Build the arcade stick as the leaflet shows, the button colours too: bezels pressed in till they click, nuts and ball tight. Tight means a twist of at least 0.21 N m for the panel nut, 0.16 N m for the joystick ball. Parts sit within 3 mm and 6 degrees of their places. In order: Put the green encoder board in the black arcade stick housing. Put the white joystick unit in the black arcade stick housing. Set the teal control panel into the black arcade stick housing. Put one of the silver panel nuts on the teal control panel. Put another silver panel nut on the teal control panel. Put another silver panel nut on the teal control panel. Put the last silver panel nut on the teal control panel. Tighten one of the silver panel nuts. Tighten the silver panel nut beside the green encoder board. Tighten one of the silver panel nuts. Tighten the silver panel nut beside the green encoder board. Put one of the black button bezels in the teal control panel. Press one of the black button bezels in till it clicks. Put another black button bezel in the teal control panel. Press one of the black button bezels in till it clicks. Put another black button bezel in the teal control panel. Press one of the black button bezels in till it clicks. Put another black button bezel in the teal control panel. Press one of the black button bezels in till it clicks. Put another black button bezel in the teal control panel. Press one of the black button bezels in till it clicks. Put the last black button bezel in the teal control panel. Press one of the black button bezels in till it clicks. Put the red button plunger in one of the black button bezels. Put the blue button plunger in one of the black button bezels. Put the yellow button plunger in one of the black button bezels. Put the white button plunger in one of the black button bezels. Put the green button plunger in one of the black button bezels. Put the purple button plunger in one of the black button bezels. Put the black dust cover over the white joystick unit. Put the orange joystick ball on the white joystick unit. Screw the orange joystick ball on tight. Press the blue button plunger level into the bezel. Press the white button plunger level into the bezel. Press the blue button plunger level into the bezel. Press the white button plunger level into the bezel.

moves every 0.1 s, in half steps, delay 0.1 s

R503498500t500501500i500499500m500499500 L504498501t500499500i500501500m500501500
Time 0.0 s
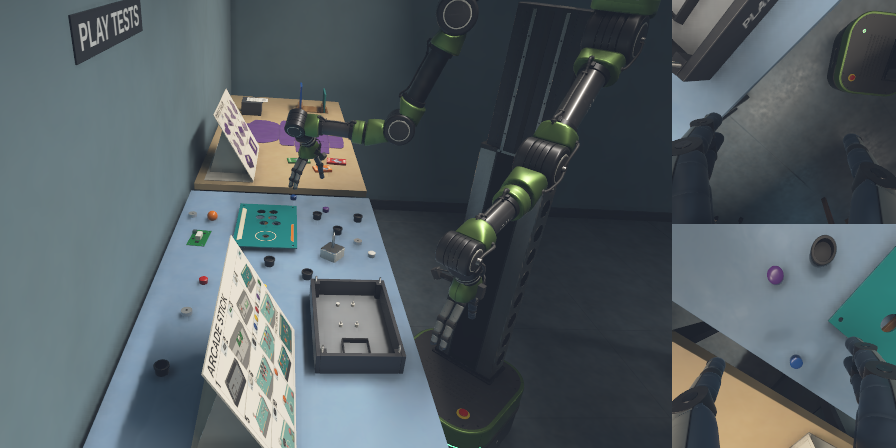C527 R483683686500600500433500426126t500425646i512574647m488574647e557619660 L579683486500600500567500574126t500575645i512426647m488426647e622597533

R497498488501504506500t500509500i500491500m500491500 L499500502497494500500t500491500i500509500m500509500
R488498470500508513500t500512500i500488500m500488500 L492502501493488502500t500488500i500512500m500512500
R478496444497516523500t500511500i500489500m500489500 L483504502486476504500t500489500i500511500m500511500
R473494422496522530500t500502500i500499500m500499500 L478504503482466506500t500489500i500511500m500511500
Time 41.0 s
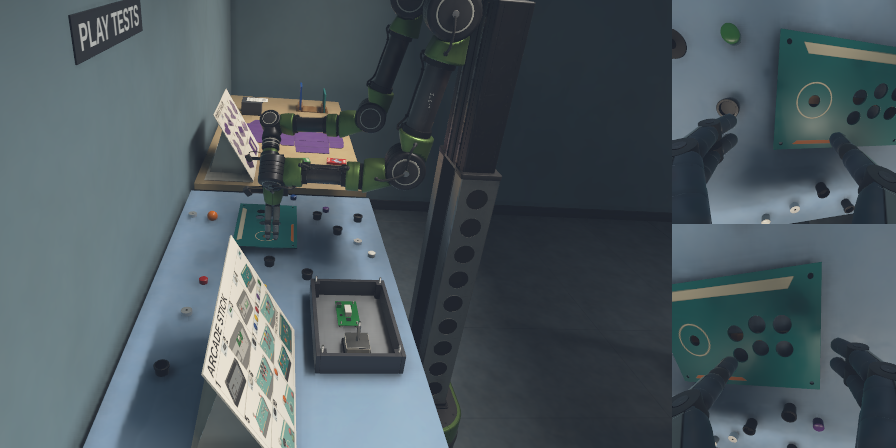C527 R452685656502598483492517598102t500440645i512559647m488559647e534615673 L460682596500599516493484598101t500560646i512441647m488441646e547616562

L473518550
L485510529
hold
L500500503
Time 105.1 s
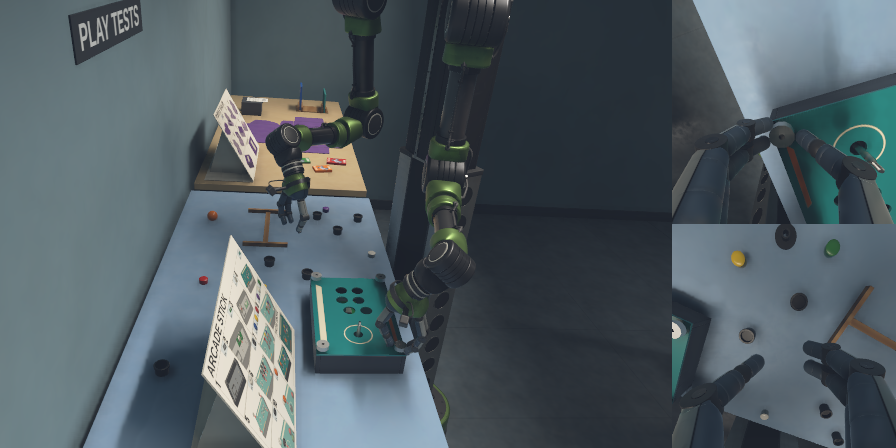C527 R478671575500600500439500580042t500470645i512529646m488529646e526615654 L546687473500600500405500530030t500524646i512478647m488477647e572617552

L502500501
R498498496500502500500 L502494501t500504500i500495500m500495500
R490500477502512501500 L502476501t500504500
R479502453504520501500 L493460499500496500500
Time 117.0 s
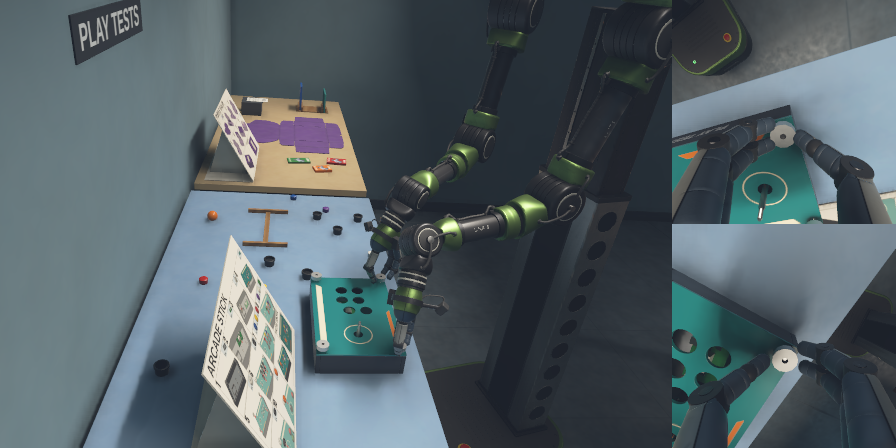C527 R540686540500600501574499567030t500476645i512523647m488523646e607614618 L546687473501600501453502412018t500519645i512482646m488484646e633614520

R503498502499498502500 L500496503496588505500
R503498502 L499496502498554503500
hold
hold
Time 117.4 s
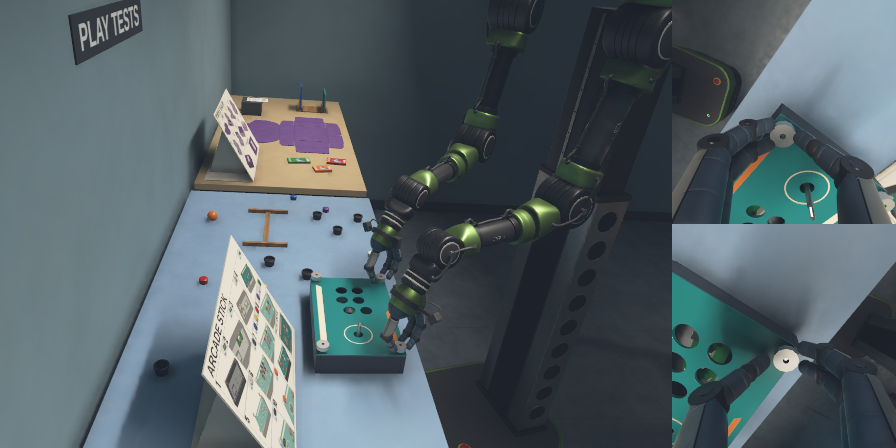C527 R540686540500600500573500568030t500476645i512523647m488523646e607614618 L546687473500600500418500443018t500518645i512482646m488484646e637614520

hold
L502496501
Rt500503500i500497500m500497500 Lt500491497i500508497m500504499
R502498501500504500500t500505500i500495500m500495500 L502496501500498500500t500497499i500503499m500502500
R502498501500506500500t500505500i500495500 L502496501500494500500t500501500i500499500m500499500
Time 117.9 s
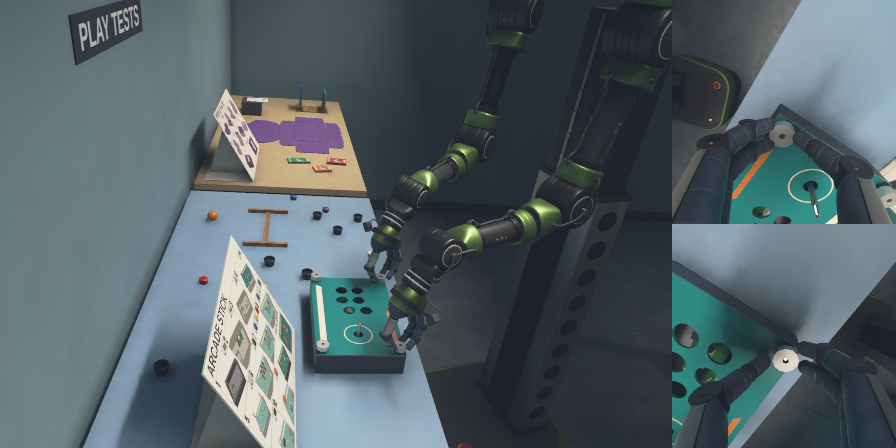C527 R540686540500600500573500568026t500478645i512521647m488521646e607614618 L546687473500600500417500444019t500518645i512481647m488483646e637614520

R502498501500514500500t500505500i500495500m500495500 L502496501500486500500t500502500i500498500m500498500
R500498503500522500500t500505500i500495500m500500501 L502496501500478500500t500503500i500497500m500497500
R502498504500542500500t500501500i500499500m500499500 L502498501500458500500t500503500i500497500m500497500
R502500504500566500500t500505497i500496498m500496498 L503498502500436500500t500503500
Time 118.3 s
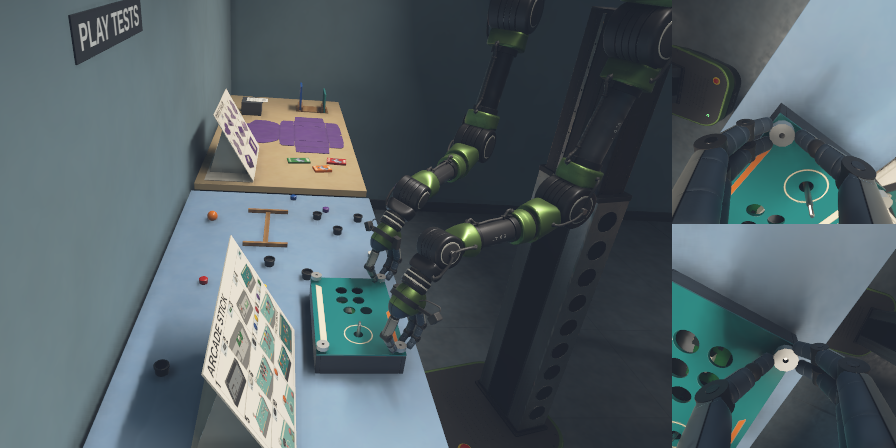C527 R540686540500600500580500559020t500481646i512518647m488520647e607614617 L546687473500600500424500435025t500521645i512478647m488480646e636614520

R502500504500594500500t500508496i500495497m500493497 L503500502500406500500m500498500
R500500503500618500500t500508497i500496498m500495498 L502498501500382500500m500498500
R500498503500634500500t500508497i500496499m500496499 L503498500499364502500t500501500
R500498503502644501500t500509497i500495499m500495499 L501496498497356500500
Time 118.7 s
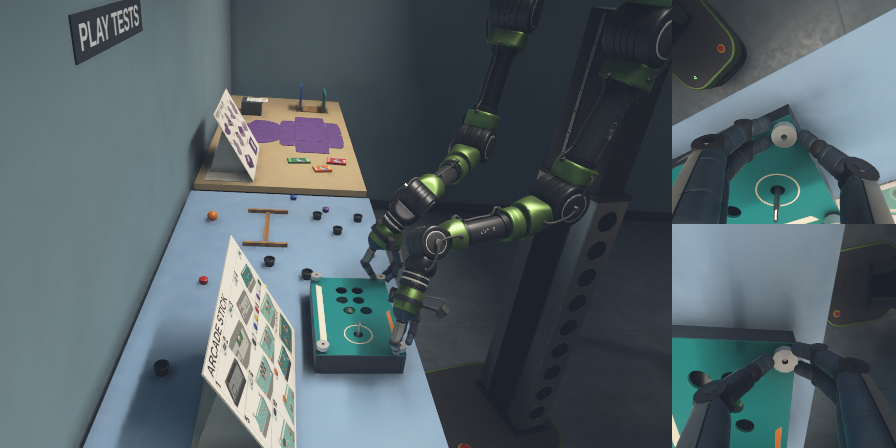C527 R540687540501600500600499505018t500482645i512517646m488517646e605613611 L546687473500600501473501404029t500523645i512477647m488478646e630613520

R503498502502648501500t500510496i500494498 L503496500497352500500m500499500
R503498502502650501500t500510497m500494498 L502496501498350499500
R503498502502650501500 L503498502500350497500
R503496502503650500500 L503496502501350498500
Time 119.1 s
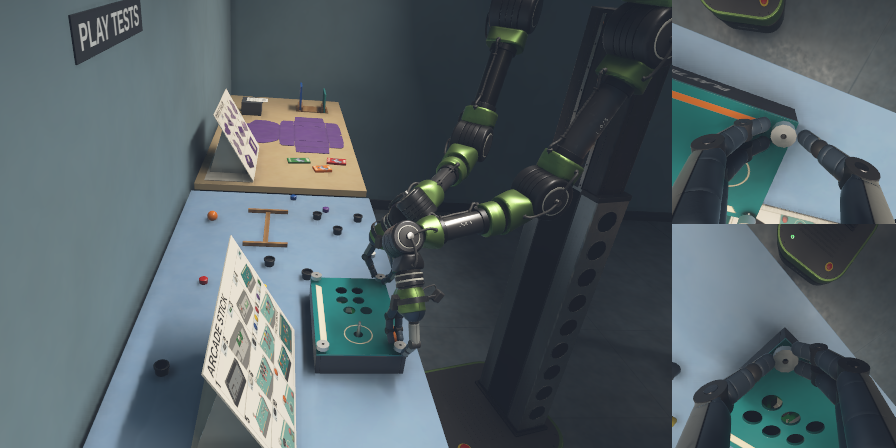C527 R540687540500600499571499429018t500482645i512516646m488517646e598607599 L546687473498600500553501415029t500524645i512477647m488477646e616607516

R503496502503650500500 L503496502501350498500
R503496502501650498500 L503496502501350498500
R503496502501650498500 L505496504504350498500
R503496502500650497500 L505496504504350498500
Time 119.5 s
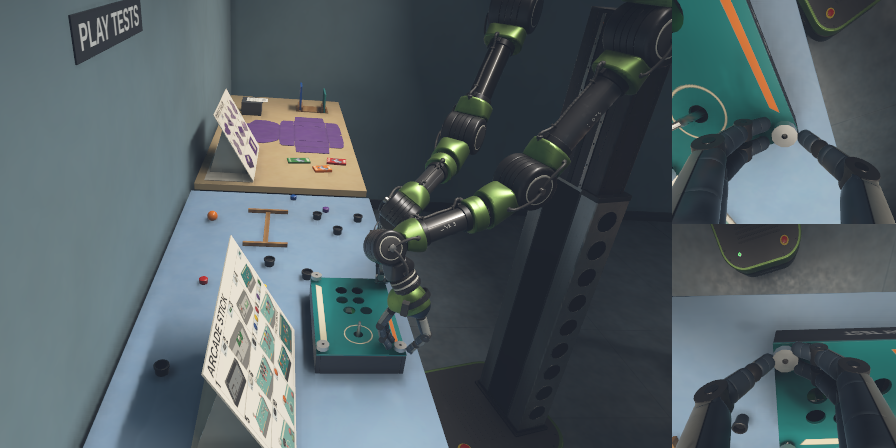C527 R540687541499600499495499400018t500482645i512517646m488517646e587597588 L546687473499600498599501483030t500524645i512477647m488477646e604598508

R504496501500650497500 L503496505506350499500
R503496500500650497500 L503496505504350501500
R503496500500650497500 L503496505504350501500
R503496500497652498500 L502496507504350501500
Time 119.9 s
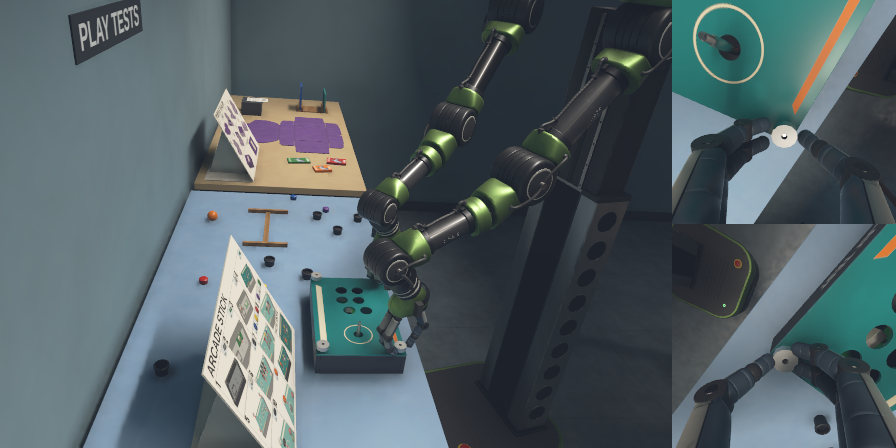C527 R541687540499600501422499437018t500482645i512516646m488517646e580593588 L547687473500600498579501562030t500524645i512477647m488477646e602594501

R502496501497652498500 L501496506503350502500
R502496501496652499500 L501498506503350502500
R502496501496650499500 L499498504503350502500
R502498501496650499500 L499496504503350502500
